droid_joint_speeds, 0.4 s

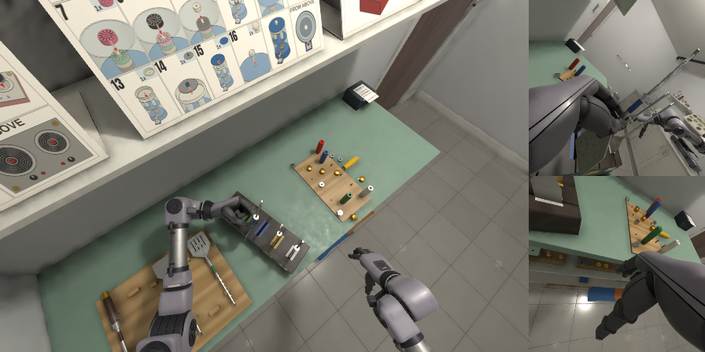R joints -50 28 132 10 -55 20, 195 -337 72, -21 0 -98, 98 3 -21, 96, tips 15 -12 123, 26 105 124, 5 106 125, -16 106 122, -40 102 103. L joints 8 0 93 88 -98 7, 376 14 212, -70 -71 -8, -71 70 -1, 4, tips 16 -36 124, 21 -56 125, 5 -54 124, -12 -43 56, -28 -40 51. Torso joints 619. Base. Camera 222 -7 851, 44 -5 -90, -11 -99 0

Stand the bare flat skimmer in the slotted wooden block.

[0.00, 0.00, 0.00, 0.00, 0.00, 0.00, 0.00, 0.000, 0.000, 0.000, 0.000, 0.000, 0.000, 0.000, 0.000, 0.000, 0.000, 0.000, 0.000, 0.000, 0.000, 0.000, 0.10, -0.11, -0.28, -0.03, 0.01, -0.06, 1.00, 0.000, 0.000, 0.000, 0.000, 0.000, 0.000, 0.000, 0.000, 0.000, 0.000, 0.000, 0.000, 0.000, 0.000, 0.000, 0.000, 0.000, 0.000, 0.000]
